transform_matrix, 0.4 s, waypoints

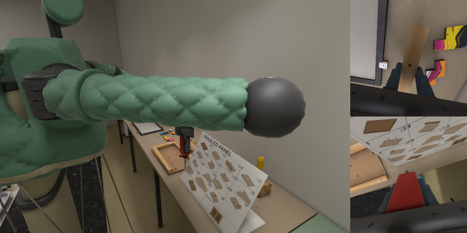R 525 -78 1048, -1 0 -100, 2 -100 0, 42. L 650 770 865, 0 0 -100, 99 12 0, 29. Base. Camera 250 -824 1515, 27 89 -36, 95 -31 -3
right matrix: 1.000 0.024 -0.005 0.525 0.024 -1.000 0.000 -0.078 -0.005 0.000 -1.000 1.048; gripper: 0.042
left matrix: -0.120 0.993 -0.001 0.650 0.993 0.120 0.000 0.770 0.001 -0.001 -1.000 0.865; gripper: 0.029
base: 0.000 0.000 0.000

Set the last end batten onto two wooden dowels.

right matrix: 1.000 0.024 -0.005 0.525 0.024 -1.000 0.000 -0.078 -0.005 0.000 -1.000 1.049; gripper: 0.032
left matrix: 0.246 0.969 -0.006 0.626 0.969 -0.246 0.002 0.605 0.001 -0.007 -1.000 0.876; gripper: 0.000
